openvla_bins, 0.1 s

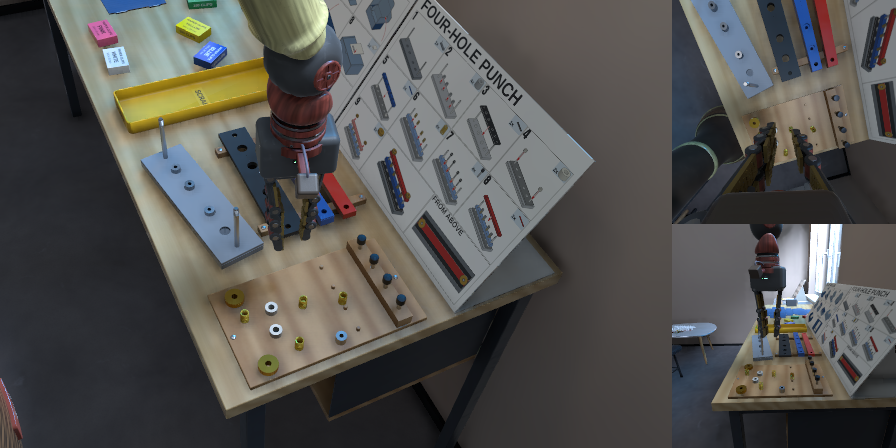R -60 5 950, -9 64 76, 97 -10 20, 25. Camera 869, 9 -65 -76

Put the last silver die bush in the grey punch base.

140 142 124 127 134 134 48
